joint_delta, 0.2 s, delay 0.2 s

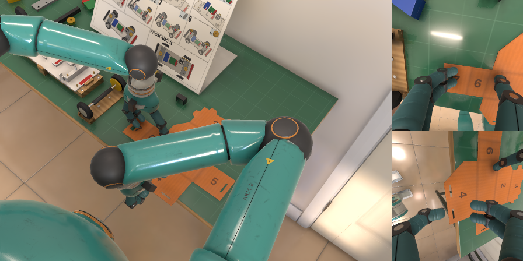R joints 111 34 -86 134 66 -100 139, 358 -30 36, 40 -11 -91, 88 -24 41, 40, tips 0 -29 130, 12 28 131, -12 28 131. L joints 109 47 -84 97 -91 82 -25, 504 80 19, 1 7 -100, -15 -99 -7, 68, tips 0 77 145, 12 -8 146, -12 -8 146. Torso joints 400. Base. Camera 13 -244 869, 52 18 -84, 40 -92 5

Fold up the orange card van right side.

R483499482496472509496501t500500499i500501500m500501500 L497493496489503504495498t500498501i500500501m500500501
